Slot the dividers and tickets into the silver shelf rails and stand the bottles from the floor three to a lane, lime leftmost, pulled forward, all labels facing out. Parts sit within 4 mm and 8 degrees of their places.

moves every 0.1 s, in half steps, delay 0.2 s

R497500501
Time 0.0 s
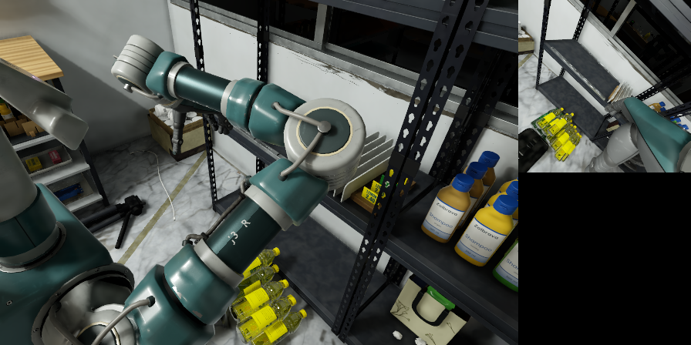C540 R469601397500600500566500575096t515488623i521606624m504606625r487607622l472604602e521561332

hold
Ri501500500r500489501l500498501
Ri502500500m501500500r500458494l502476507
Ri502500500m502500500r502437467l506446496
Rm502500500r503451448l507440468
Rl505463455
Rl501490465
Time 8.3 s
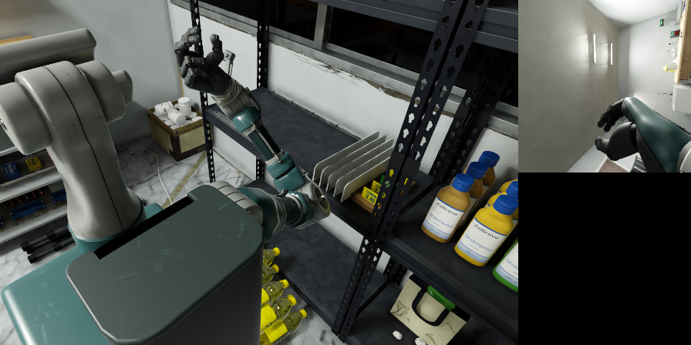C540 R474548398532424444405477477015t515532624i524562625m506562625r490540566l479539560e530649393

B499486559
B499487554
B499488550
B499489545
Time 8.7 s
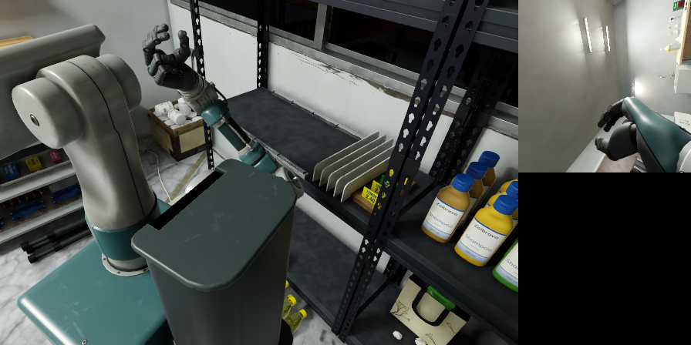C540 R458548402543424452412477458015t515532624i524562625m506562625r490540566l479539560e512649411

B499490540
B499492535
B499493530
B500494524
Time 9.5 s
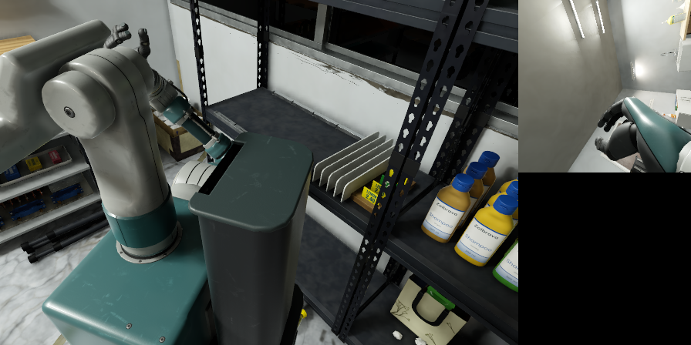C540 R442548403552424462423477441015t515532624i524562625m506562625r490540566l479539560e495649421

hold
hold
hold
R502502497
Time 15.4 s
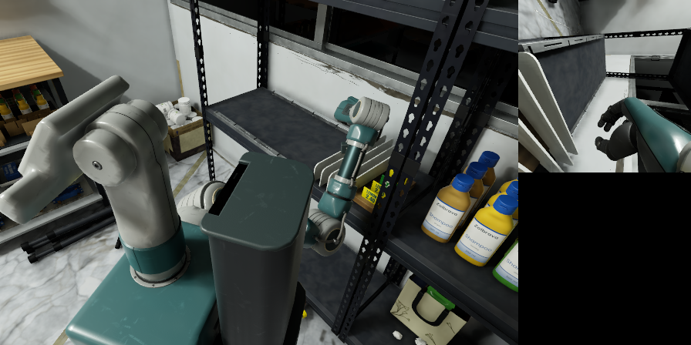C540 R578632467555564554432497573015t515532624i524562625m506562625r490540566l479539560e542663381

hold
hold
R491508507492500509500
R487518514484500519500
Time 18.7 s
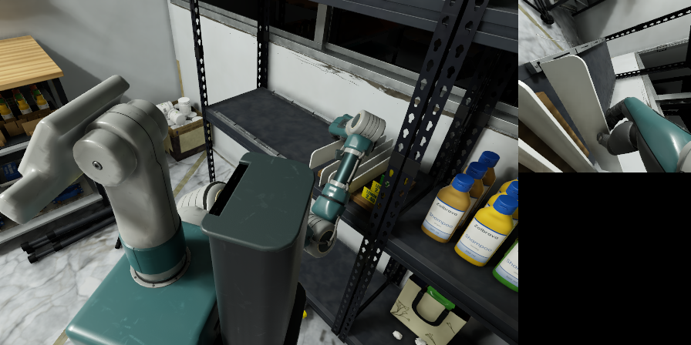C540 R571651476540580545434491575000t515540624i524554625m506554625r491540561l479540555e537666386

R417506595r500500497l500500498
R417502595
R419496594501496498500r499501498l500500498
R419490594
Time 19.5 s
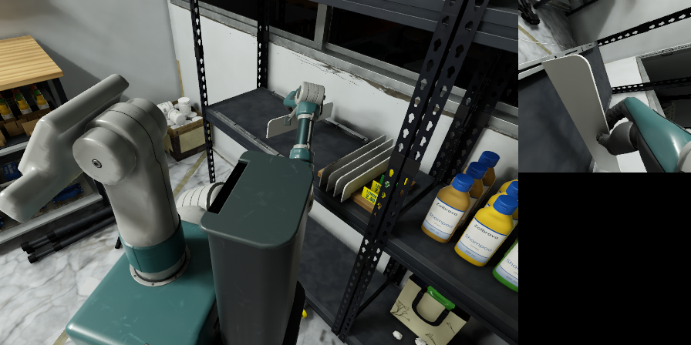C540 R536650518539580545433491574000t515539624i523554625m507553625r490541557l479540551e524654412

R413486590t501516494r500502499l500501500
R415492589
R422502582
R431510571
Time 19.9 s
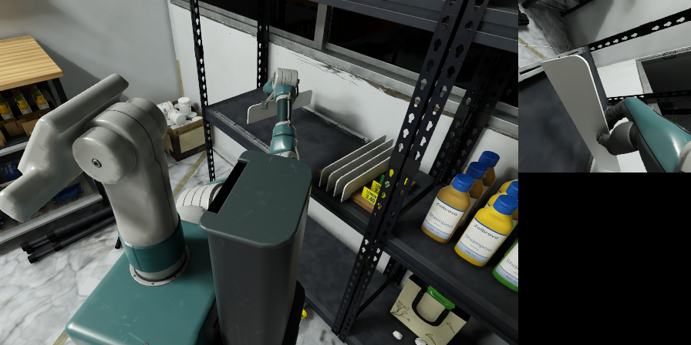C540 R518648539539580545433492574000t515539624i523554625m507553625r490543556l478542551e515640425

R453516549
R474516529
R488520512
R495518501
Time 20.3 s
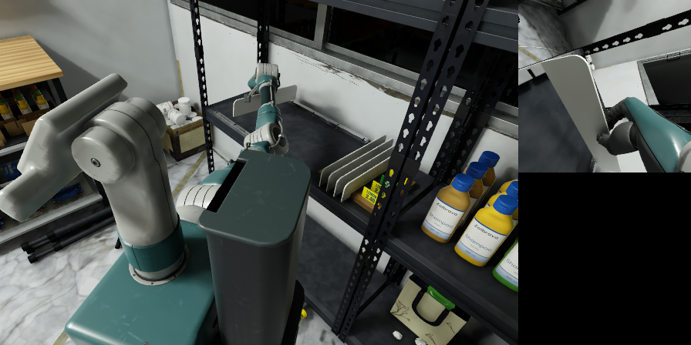C540 R508651551540580545433492574000t515539624i523554625m507553625r490543556l478542551e506627432

R498514496
hold
Ri499493498m499491495
R500498493
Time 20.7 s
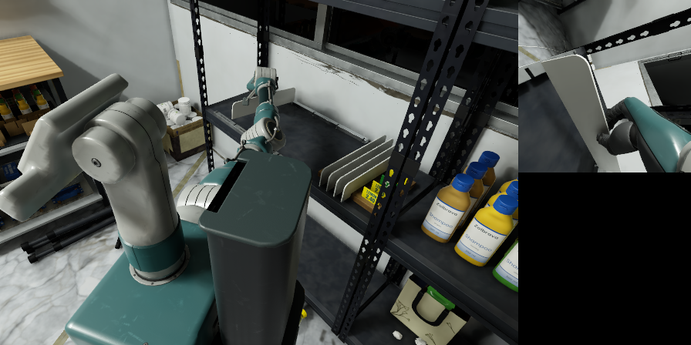C540 R507654553539580546433491573000t515539624i523554625m507553625r490543556l478542551e505626433

hold
hold
hold
hold
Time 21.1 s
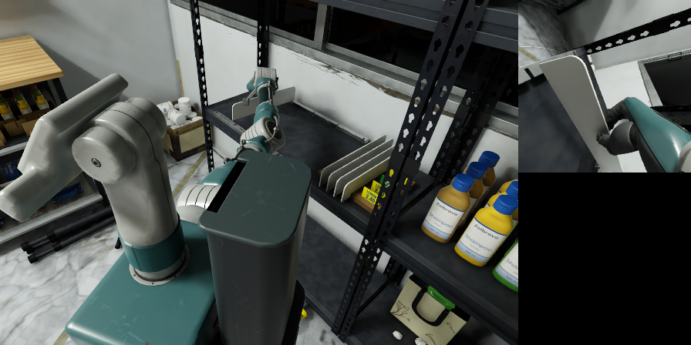C540 R507654553539580546433491573000t515539624i524553625m507553625r490543556l478542551e505626433

R499500490502500497500
R501502487508496491500
R502506485509496489500
R502506489
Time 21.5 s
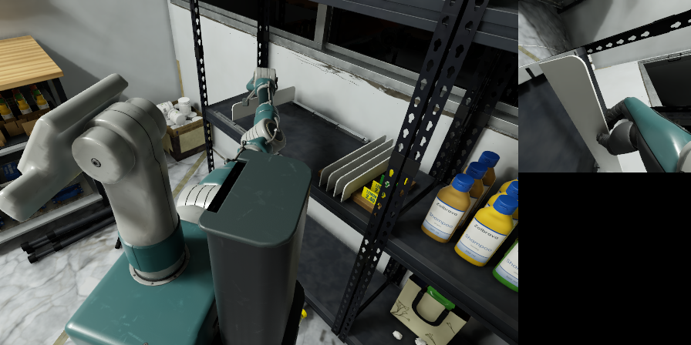C540 R507655552541578548432491572000t515539624i524553626m507553625r490543556l478542551e506630431

R499506495
R500508496
R500508493
R496506491
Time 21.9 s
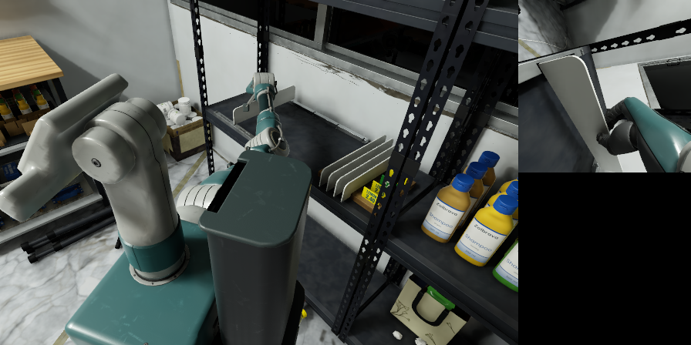C540 R507657552543576550431492572000t515539624i524553625m507553625r490543556l478542551e508633430

R495504493
R499504495
R500502496
R498500496499498502500
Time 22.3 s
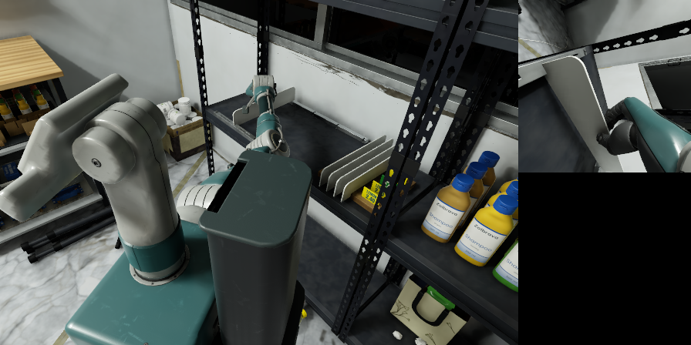C540 R507658551543576550431492572000t515539624i524553625m507553625r490543556l478542551e508634430

R499502495
R501502494
hold
R499500495499500502500
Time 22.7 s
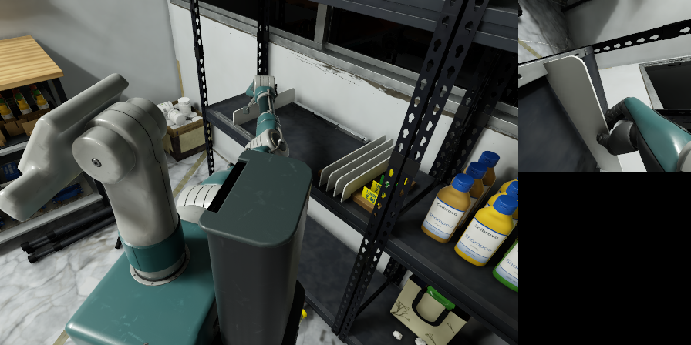C540 R507659551542576550430492571000t515539624i524553626m507553625r490543556l478542551e508634430

R500502496
R500506496499500502500
R500508496
R500504496499500502500
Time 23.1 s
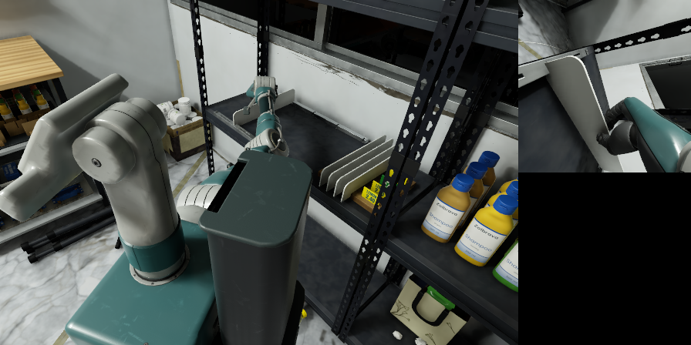C540 R507660551541577549431492571000t515539624i524553626m507553625r490543556l478542551e507634430

hold
hold
Rt501513496i498495498m499493496
Rt500504499i499498500m500498499
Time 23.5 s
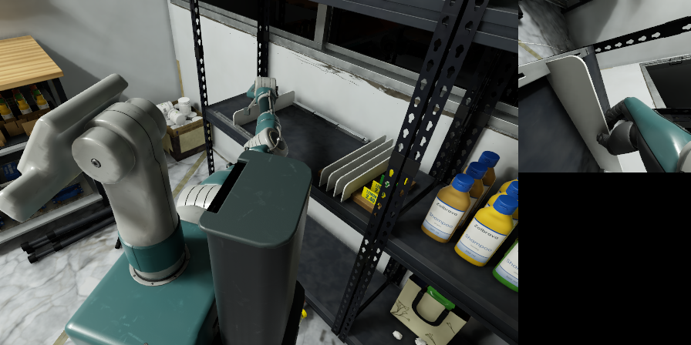C540 R507661552540577549431491571000t515539624i524553625m507553625r490543556l478542551e507633431

Rt500499500i500501500m500501500
Rt500499500i501501500m500501500
Rt500498500i500502500m500502500
Rt500498500i500503500m500502500
Rt501495500i500506500m500506500r500499501l500499501
Ri500506500m500506500r500499502l500500503
Rm500505500r500498506l500499504
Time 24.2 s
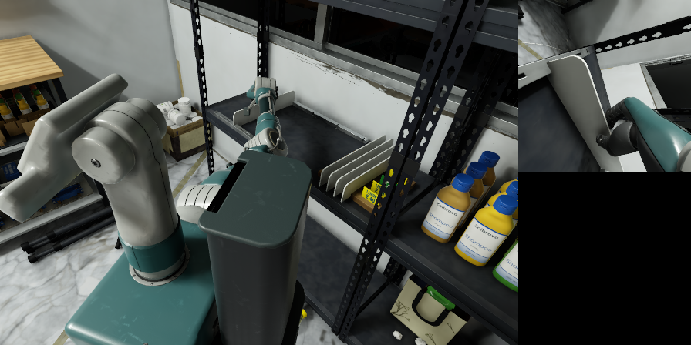C540 R507661552540578548431491572005t514536625i524556626m507556625r490543556l478542551e507633430

Rr500499504l501497504
Rt500499500l501498505
Rr500500502
R499494495l500500502
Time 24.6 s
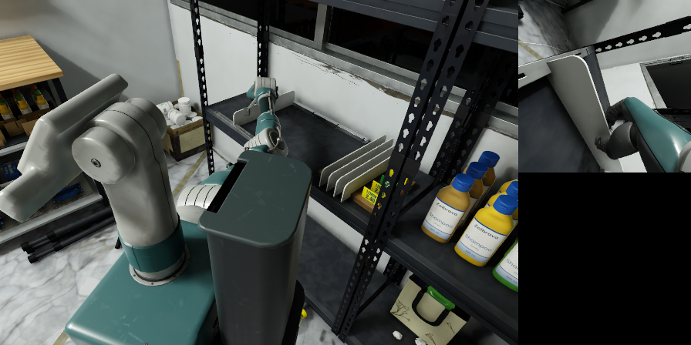C540 R507661552540578549431491572015t515532625i524562626m507562625r490541561l478540555e507633430

R499472495r500500502l500500502
R502446492r500500502
R513430482500502496500
R529430466502504489500r500500502
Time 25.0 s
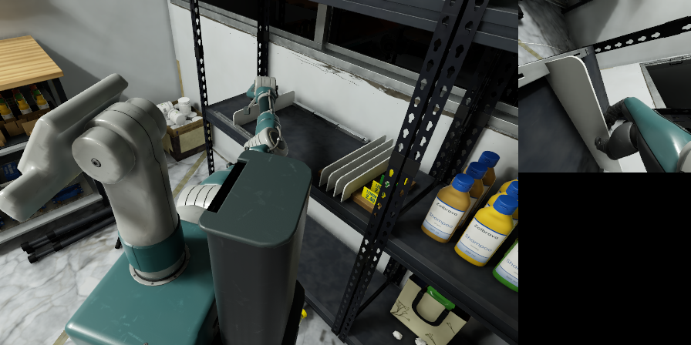C540 R507658552541577549431491572016t515532625i524562626m507562625r490541563l478539559e507631431

R554452443505506484500e544546468
R577474427508506479500r500499501
R589486415509502473500
R586490409511498469500
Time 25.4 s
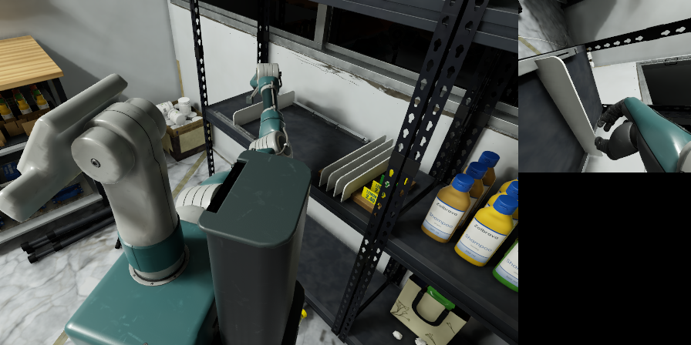C540 R516645543549572549432496573016t515531625i524562626m507562625r490541565l478539560e516640424

R582494404508492470500
R578494402505490475500
R578490402500494488500
R579486405495498501500
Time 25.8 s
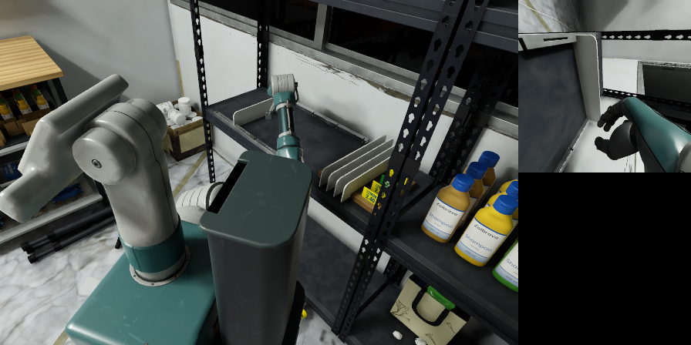C540 R535643523560557555430505571016t515531625i524562626m507562625r490540566l479539560e527655409

R579484405492502509500
R578482407492506514500
R578482407490508517500
R578484407487508518500
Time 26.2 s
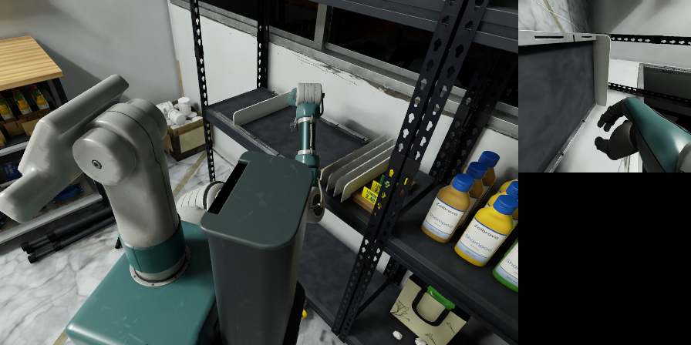C540 R552640502559560554430506571016t515531625i524562626m507562625r490540566l479539560e534659398

R577488408489510519500
R578492411489510519500
R576504417490508517500
R570518428491508516500
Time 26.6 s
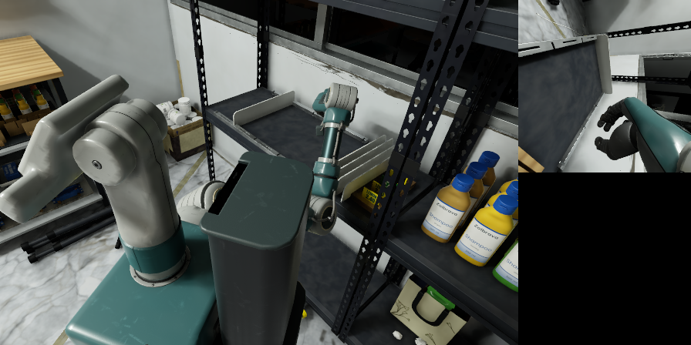C540 R569637481554571545434502575016t515531625i524562626m507562625r490540566l479539560e540658390

R556532444493506512500
R539540465495504509500
R523538484
R510530494497502501500
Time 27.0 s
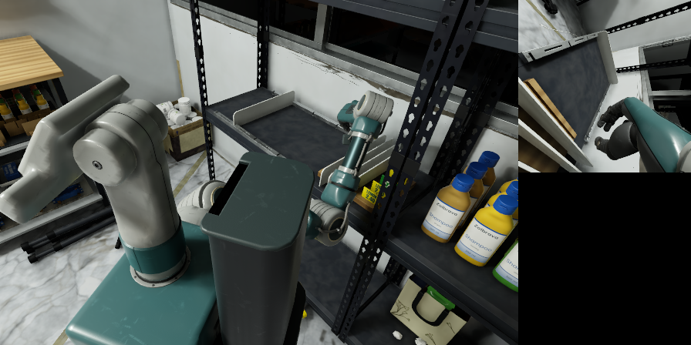C540 R581641468548579539437499578016t515531625i524562626m507562625r490540566l479539560e543658384

R503516499
R501508498500500500500
hold
hold
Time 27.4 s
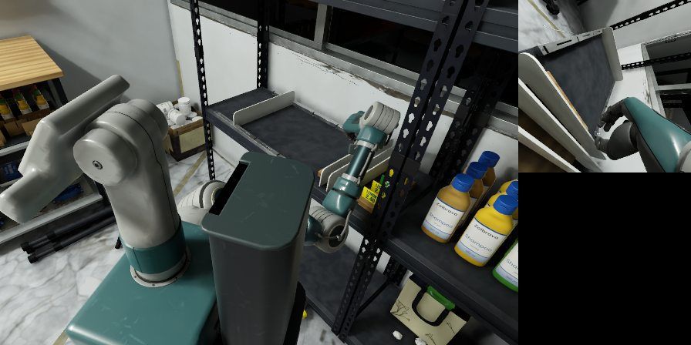C540 R585648466547580537438500579016t515531625i524562626m507562625r490540566l479539560e543660382

hold
R496514500
R493532500
R494544499
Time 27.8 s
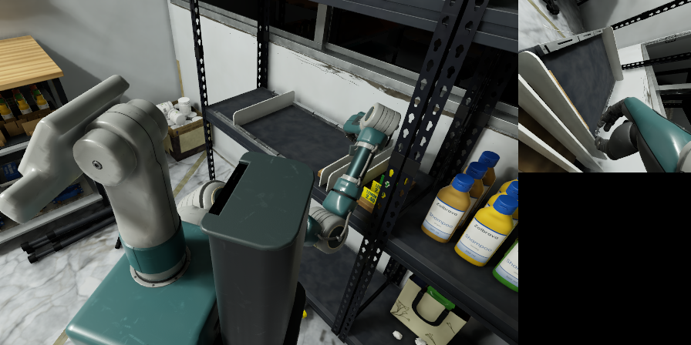C540 R585648466547580537438499579016t515531625i524562626m507562625r490540566l479539560e543661381

R494546499
R497540498502500501500
R497528501t500503500i500495500m500497500
R498514499t500505500i500493500m500495500
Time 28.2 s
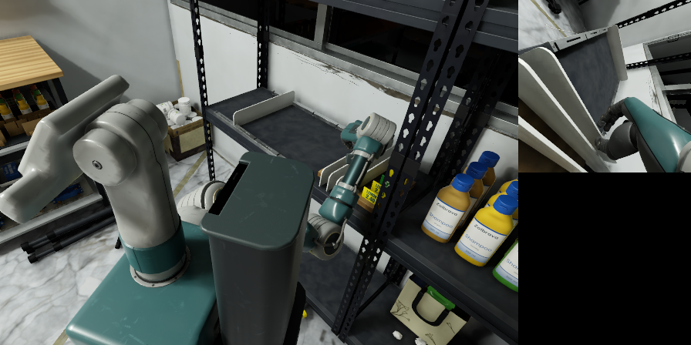C540 R584657466546580537438499579016t515531625i524562626m507562625r490540566l479539560e540665379

Rt500505500i500493500m500495500
Rt500505500i500493499m500494500
Rt500505500i500494499m500494500
Rt500503500i499497500m500494500
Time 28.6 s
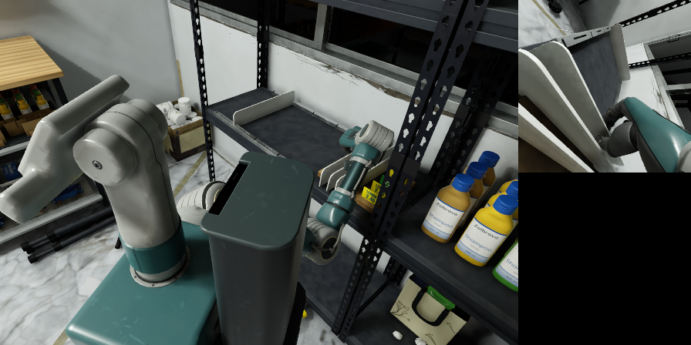C540 R584661466546580538438498579005t515536625i524555626m507557626r490540566l479539560e539668378

Rt500505498i499497499m499499499
Rt501512495i498494497m499497497r500501498l500500498
Rt502518493i498491496m499494496r500500497l501500497
Rm500493496
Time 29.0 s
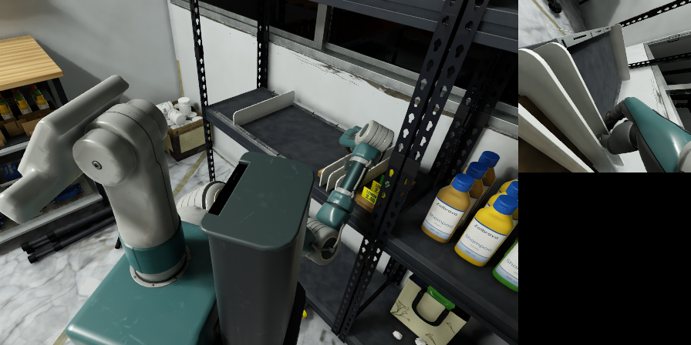C540 R584661466546580538438498579001t515537625i524553626m506554626r490540566l479539560e539668378

Ri497490496r500500497l501501497
Rr500500497
R497494498l500500498
R497472498r500500497l500500498e504488514
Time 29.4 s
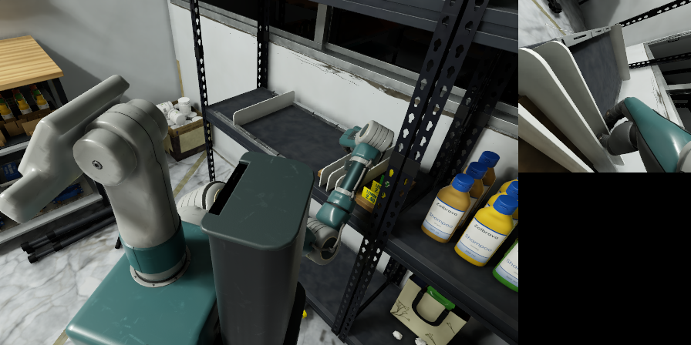C540 R584661466546580538438498579000t515539624i524552626m507553625r491540561l479540556e539668378

R493448505
R469444533r500501497l500501498
R442456563500502500500
R425472584
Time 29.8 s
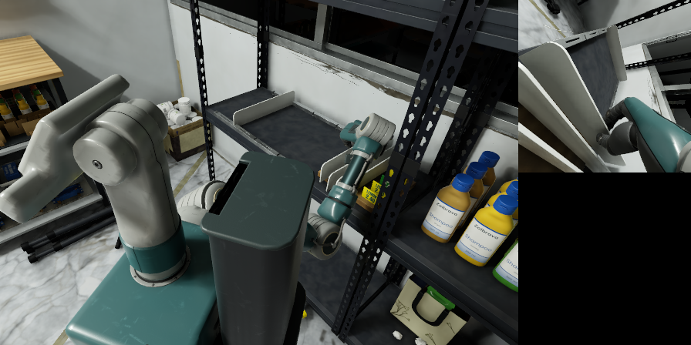C540 R582653469546580538438498579000t515539624i524552626m507553625r491540558l479540553e540664382

R419484591503504499500r499501499l500501498
R415492594e466490561
R413494593502502501500
R413494593502502501500r500502499
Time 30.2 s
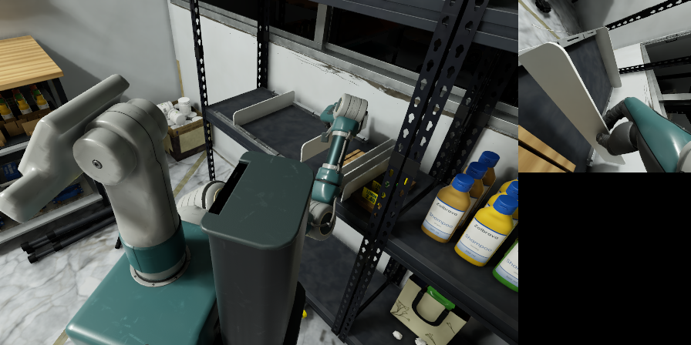C540 R566649489547580537440498580000t515539624i524552626m507553625r490542557l478541551e536660395

R416494592502502501500
R416494592502502501500
R418492593503500502500
R423488587507492504500
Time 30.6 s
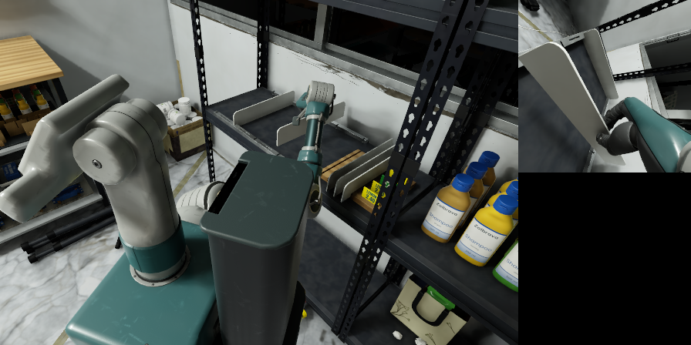C540 R548648510547580537442497581000t515539624i524552626m507553625r490543556l478542551e529655408

R431488575509484505500
R447508555507484504500
R463530536505488503500
R480538518503492502500
